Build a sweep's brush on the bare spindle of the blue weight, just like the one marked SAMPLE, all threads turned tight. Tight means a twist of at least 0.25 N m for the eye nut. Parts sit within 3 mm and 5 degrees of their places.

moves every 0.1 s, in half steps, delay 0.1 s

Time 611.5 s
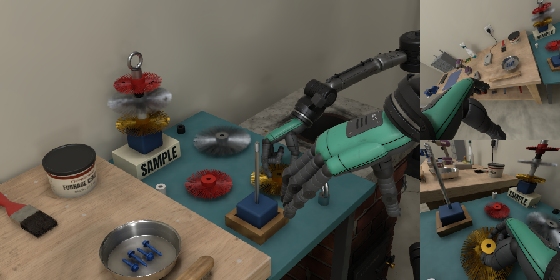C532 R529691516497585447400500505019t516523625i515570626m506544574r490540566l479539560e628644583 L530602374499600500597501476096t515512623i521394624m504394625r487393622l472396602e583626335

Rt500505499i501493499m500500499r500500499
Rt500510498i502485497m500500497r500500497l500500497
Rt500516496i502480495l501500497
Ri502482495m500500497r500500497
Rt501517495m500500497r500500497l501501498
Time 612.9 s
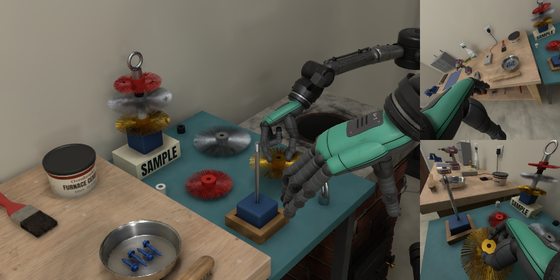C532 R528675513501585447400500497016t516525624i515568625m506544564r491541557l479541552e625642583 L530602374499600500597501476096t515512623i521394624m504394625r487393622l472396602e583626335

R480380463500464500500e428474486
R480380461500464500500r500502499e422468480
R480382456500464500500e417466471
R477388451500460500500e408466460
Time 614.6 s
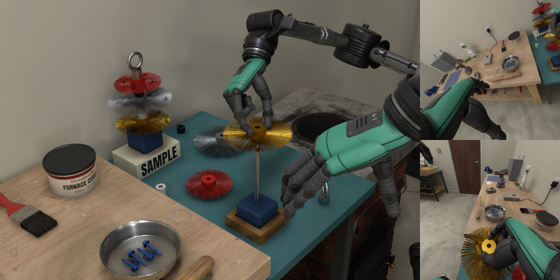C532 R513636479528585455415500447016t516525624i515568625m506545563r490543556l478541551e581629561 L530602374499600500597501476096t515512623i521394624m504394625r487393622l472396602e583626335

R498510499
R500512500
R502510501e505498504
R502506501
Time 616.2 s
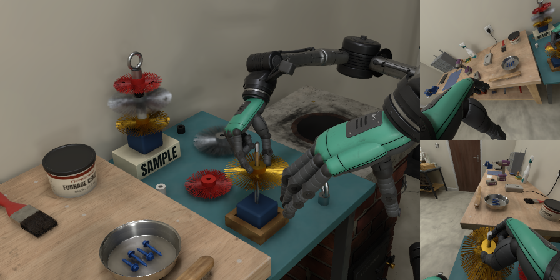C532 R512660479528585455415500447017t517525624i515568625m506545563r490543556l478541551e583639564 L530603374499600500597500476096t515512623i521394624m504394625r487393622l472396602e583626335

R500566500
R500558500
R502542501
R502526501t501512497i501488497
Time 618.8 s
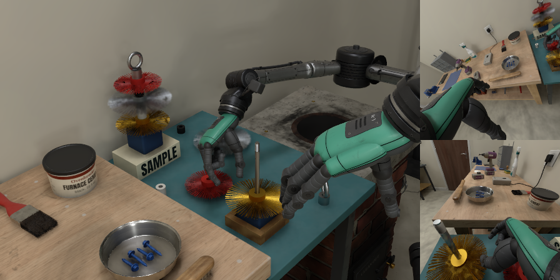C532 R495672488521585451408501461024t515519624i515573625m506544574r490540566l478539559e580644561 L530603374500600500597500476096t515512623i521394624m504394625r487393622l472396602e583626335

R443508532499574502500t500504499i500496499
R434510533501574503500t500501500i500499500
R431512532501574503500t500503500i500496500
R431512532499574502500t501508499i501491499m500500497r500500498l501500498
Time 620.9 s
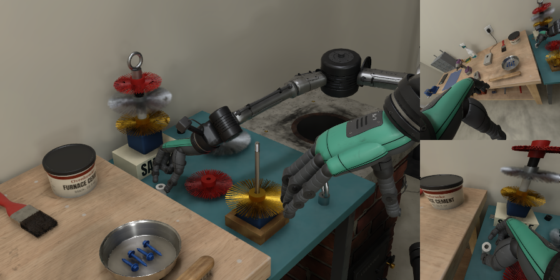C532 R458689506459585467438500578020t515523624i515571625m506544574r490540566l478539560e567640544 L530602374499600500597501476096t515512623i521394624m504394625r487393622l472396602e583626335

R501512498
hold
hold
hold
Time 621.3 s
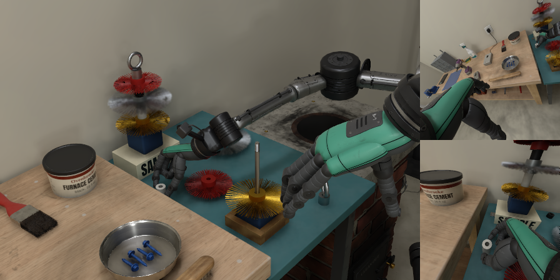C532 R458691506459585467438500578020t515523624i515571625m506544574r490540566l478539560e567641544 L530602374499600500597501476096t515512623i521394624m504394625r487393622l472396602e583626335

Rt500506500i500496500
hold
Rt500506500
Rt500505500i500496500
Rt500504500i500496500
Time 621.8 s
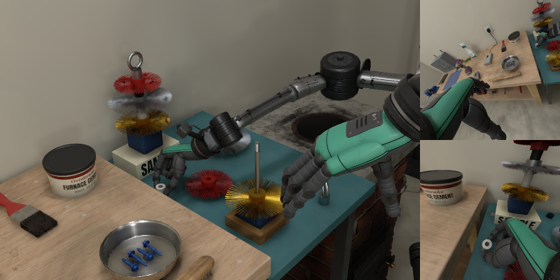C532 R458691506459585467438500578012t515529624i515568625m506544574r490540566l478539560e567641544 L530602374499600500597501476096t515512623i521394624m504394625r487393622l472396602e583626335

Rt500504500i500496500
Rt500502499i500498499
Rt501507497i501493498m500500498r500500498l501500499
Rt501513496i502488497m500500497r500500497l501500497
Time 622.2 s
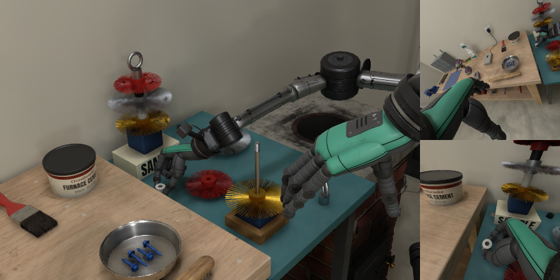C532 R458691506459585467438500578009t515531624i515566625m506544574r490540566l478539560e567641544 L530602374499600500597501476096t515512623i521394624m504394625r487393622l472396602e583626335

Rt501514496i502487497m500500497r500500497
Rm500500497r500500497l501500497
Ri502487496m500500497r500500497
Rm500500497r500500497l500500498
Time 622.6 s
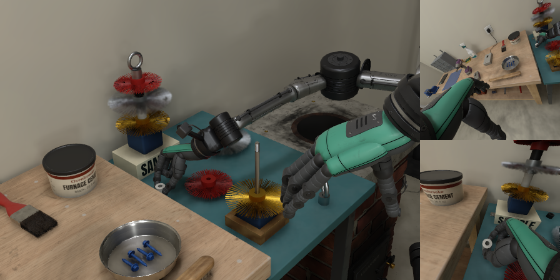C532 R458691506459585467438500578007t515532624i516565625m506544570r490540562l479539556e567641544 L530602374499600500597500476096t515512623i521394624m504394625r487393622l472396602e583626335

Rm500500497r500500497l500500498
hold
R503486499m500500497r500501497l500501498
R507466498
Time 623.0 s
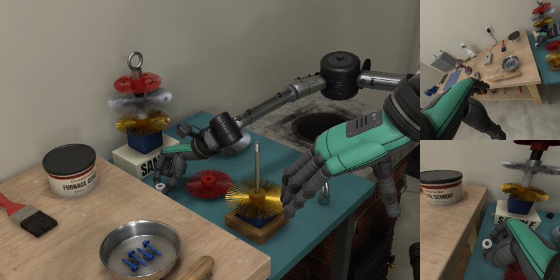C532 R458691506459585467438500578007t515532624i516564625m507544567r491540559l479539554e567641544 L530602374499600500597500476096t515512623i521394624m504394625r487393622l472396602e583626335

R517444494500494500500m500500497l500501498
R533430486500482500500m500501498r499501499e522464534
R547422481500464500500
R558420476500448500500
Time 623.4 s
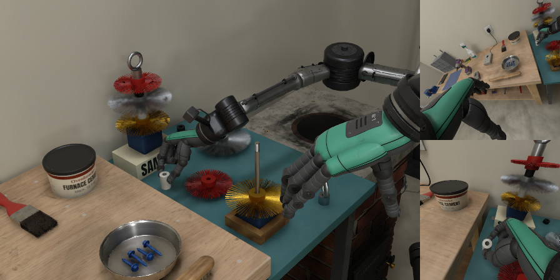C532 R463679504461585464431500573007t515532624i516564625m507544564r490541557l479541552e570637548 L530602374499600500597500476096t515512623i521394624m504394625r487393622l472396602e583626335

R566418471500438500500m500500499r500501499l500501499
R572414467500434500500
R575408464500432500500
R578406463500434500500e532478529
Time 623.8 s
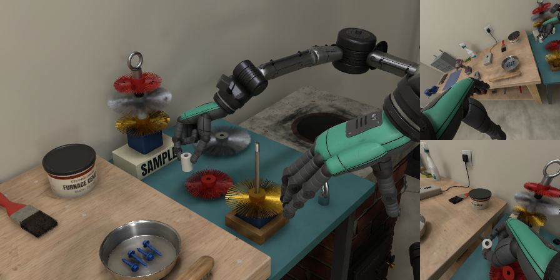C532 R477662497480585451407499538007t515532624i516564625m507545563r490542556l478542551e578632559 L530603374500600500597500476096t515512623i521394624m504394625r487393622l472396602e583626335

R578406461501434498500
R578408461499434497500
R571414462498434499500
R566428465498436499500
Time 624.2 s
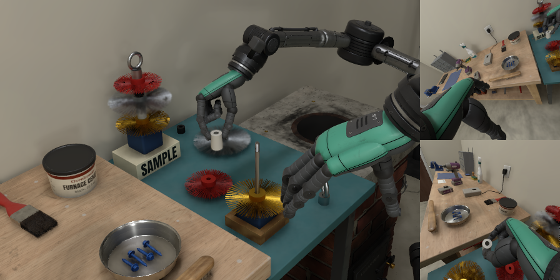C532 R494643489504585447400500493007t515532624i516564625m507545563r490542556l478542551e583628563 L530602374499600500597501476096t515512623i521394624m504394625r487393622l472396602e583626335

R564444466500440500500
R564462464501444498500
R556486469499456497500e491502490
R540510478499476497500
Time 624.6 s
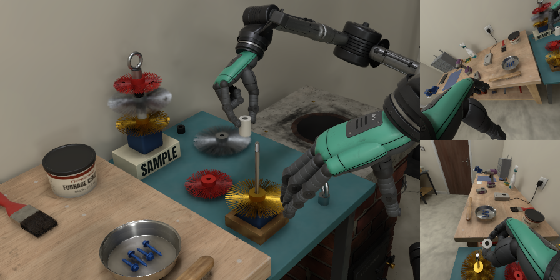C532 R506634483522585453410499457007t515532624i516564625m507545563r490542556l478542551e580628560 L530602374499600500597501476096t515512623i521394624m504394625r487393622l472396602e583626335

R522518491
R510514497
hold
hold
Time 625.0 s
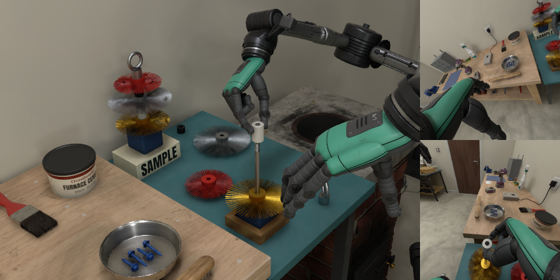C532 R512636480528585455415500448007t515532624i516564625m507545563r490542556l478542551e581629561 L530603374499600500597500476096t515512623i521394624m504394625r487393622l472396602e583626334

hold
R500500500
R498502499
R498506499
R498510499
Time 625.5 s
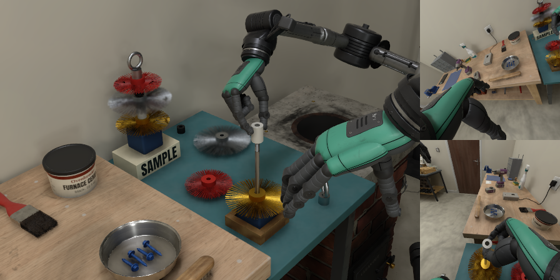C532 R512636480528585455415500448007t515532624i516564625m507545563r490542556l478542551e581629561 L530602374499600500597501476096t515512623i521394624m504394625r487393622l472396602e583626334

R500512500
R500510500
hold
hold
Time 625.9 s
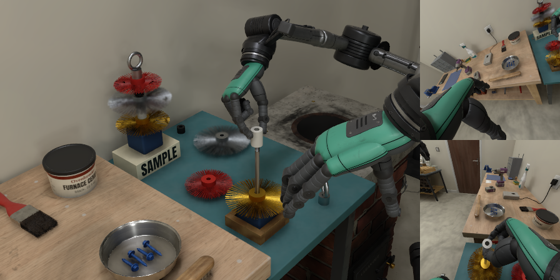C532 R512639480528585455415500448007t515532624i516564625m507545563r490542556l478542551e581631561 L530602374499600500597501476096t515512623i521394624m504394625r487393622l472396602e583626334

hold
R502518501
R502542501
R500564500
R500572500
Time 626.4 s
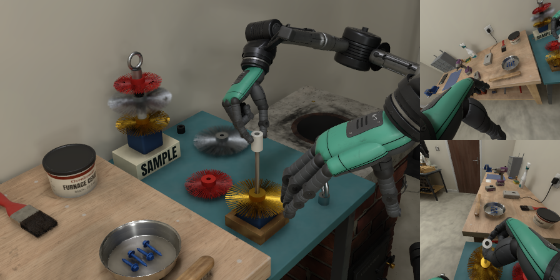C532 R512643480528585455415500448007t515532624i516564625m507545563r490542556l478542551e581633562 L530602374499600500597501476096t515512623i521394624m504394625r487393622l472396602e583625334

R500576500e510530512
R500576500e510528512
R500572500e509526510
R500564500
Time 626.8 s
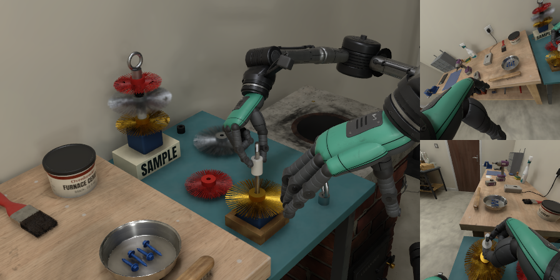C532 R512658480528585455415500448007t515532624i516564625m507545563r490542556l478542551e583639564 L530602374499600500597501476096t515512623i521394624m504394625r487393622l472396602e583626335

R500544500
R501528498499498502500t502510497i501491497r500501500
R501514498t500503499i500497499
R500504500500500500500t500499500i500501500r500499500
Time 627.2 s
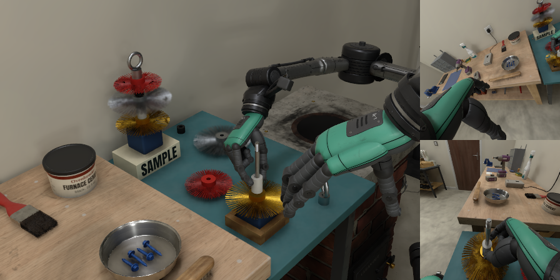C532 R512668480528585455415500448007t515532624i516564625m507545563r490542556l478542551e584643565 L530602374499600500597501476096t515512623i521394624m504394625r487393622l472396602e583626335

Rt500499500i500501500r500499500
Rt500499500i500502500
Rt500498500i500502500
Rt500493500i500505500m500500502r500500501l500499501
Rm500499506r500498503
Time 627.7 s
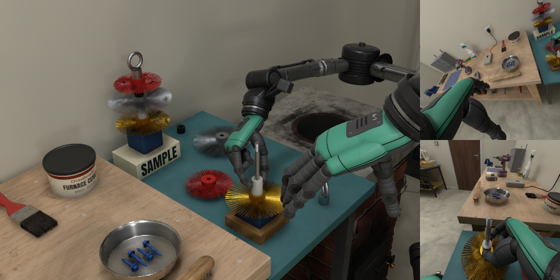C532 R512669480528585455415500448011t515529624i516567625m507545563r490542556l478542551e584644565 L530602374499600500597501476096t515512623i521394624m504394625r487393622l472396602e583626335

Rr500499506l501498505
Rm500500506l501499504
Rm500500506r500500503l501498504
Rr500500502l500499504
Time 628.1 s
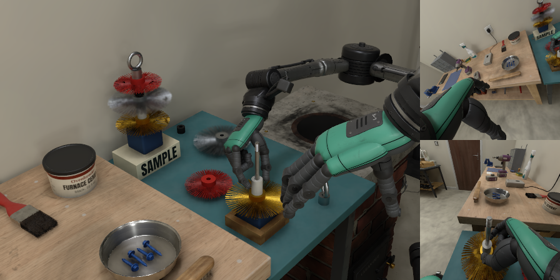C532 R512669480528585455415500448019t515523624i516571625m507544568r490540561l479540554e584644565 L530602374499600500597500476096t515512623i521394624m504394625r487393622l472396602e583626335

R500500500m500500503r500500502l500500504
Rr500500502
Rr500500502
R499498502t500496500i500504500r500500502
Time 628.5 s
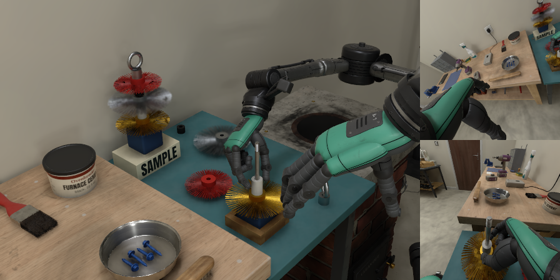C532 R512669480528585455415500448019t515523624i516571625m507544574r490540564l479539559e584644565 L530602374499600500597501476096t515512623i521394624m504394625r487393622l472396602e583626335

R496486516t500493500i500507500
R489476534
R486476567
R483486594500504500500
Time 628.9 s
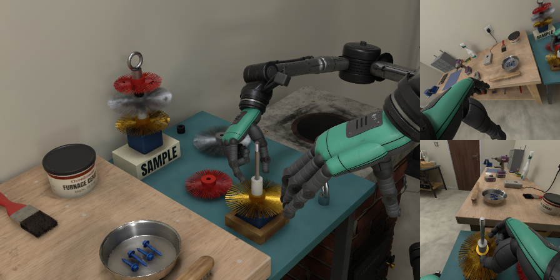C532 R510666484528585455415500448029t515517624i516578625m507544574r490540566l479539560e585643565 L530602374499600500597501476096t515512623i521394624m504394625r487393622l472396602e583626335

R483500609500524500500e547496534
R485514610500544500500e566494546
R486522614500554500500e573496544
R482528619500556500500e568502536
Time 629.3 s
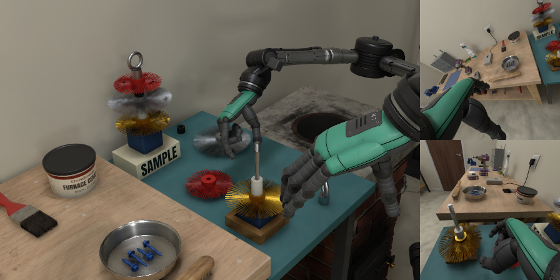C532 R506667506517585450406500467030t515516624i516578625m507544574r490540566l479539560e594643572 L530603374499600500597500476096t515512623i521394624m504394625r487393622l472396602e583626335

R478526622500554500500e562498529
R480530623500554500500e557500523
R480528623500554500500e549500518
R481526621500554500500e542498513
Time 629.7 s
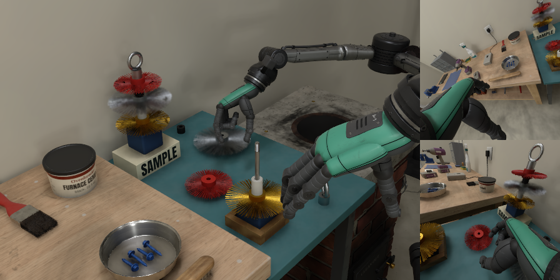C532 R501673532497585447400500505030t515516624i516578625m507544574r490540566l479539560e607643579 L530602374499600500597500476096t515512623i521394624m504394625r487393622l472396602e583626335

R483530615500556500500
R482528606502556501500
R485530588502546501500
R489534571500532500500
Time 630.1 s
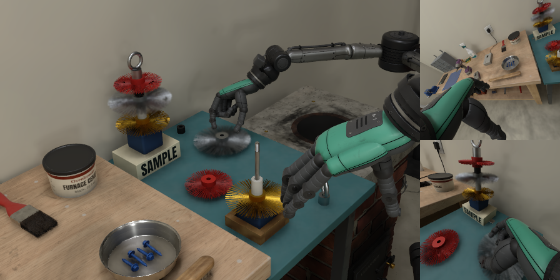C532 R497679555477585452410500543030t515516624i516578625m507544574r490540566l479539560e614643581 L530602374499600500597500476096t515512623i521394624m504394625r487393622l472396602e583626335

R492540546500516500500
R495542526
R498530510
R500514504
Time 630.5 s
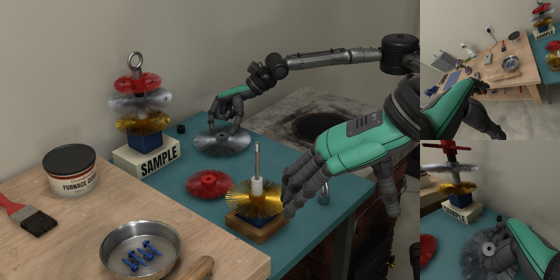C532 R495687564472585454415500552030t515516624i516578625m507544574r490540566l479539560e614645581 L530602374499600500597501476096t515512623i521394624m504394625r487393622l472396602e583626335

hold
hold
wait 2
R499502502
R498506506
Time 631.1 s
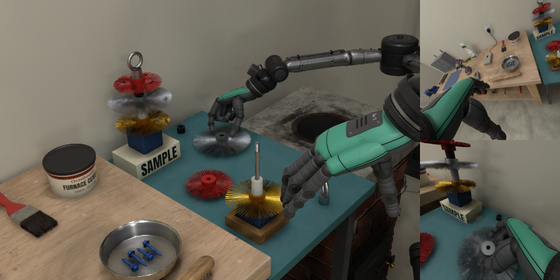C532 R495688564472585455415500552030t515516624i516578625m507544574r490540566l479539560e614645581 L530602374499600500597500476096t515512623i521394624m504394625r487393622l472396602e583626335

R500510504
R502512501
R500512500
R500510500
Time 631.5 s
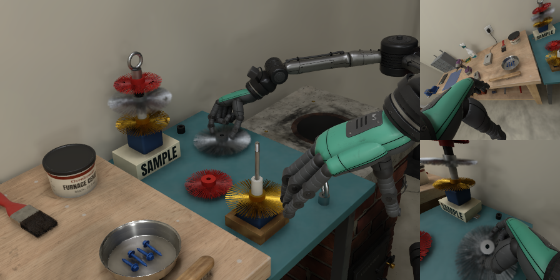C532 R495690565472585455415500552030t515516624i516578625m507544574r490540566l479539560e614646581 L530602374499600500597500476096t515512623i521394624m504394625r487393622l472396602e583626335

R498510499
R497510501
R500500500
Ri499500500
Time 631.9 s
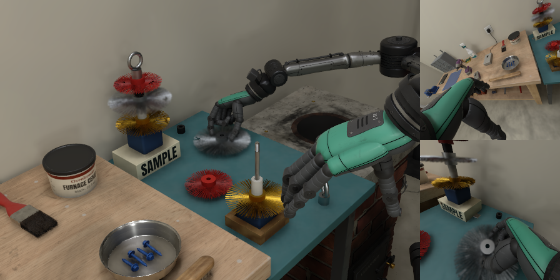C532 R495691565472584454415500552030t516515624i516578625m507544574r490540566l479539560e614647581 L531602374499600500597501476096t515512623i521394624m504394625r487393622l472396602e583626335

Rt498500500
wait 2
R502500501
Rt499501500i500499500
Rt499505500i500495500
